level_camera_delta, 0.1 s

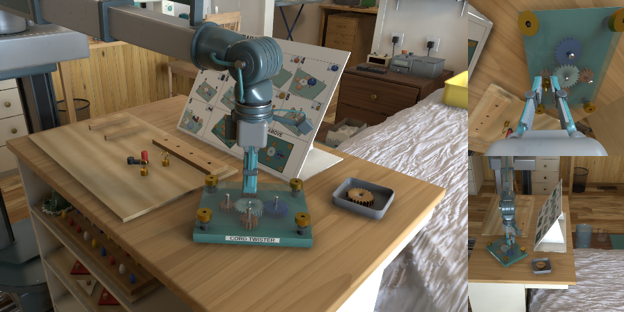R 37 371 641, 0 100 0, -5 0 -100, 15. Base. Camera 430, 1 44 90, 100 -2 0

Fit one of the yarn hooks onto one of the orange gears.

R500495500500500500485 B500500500
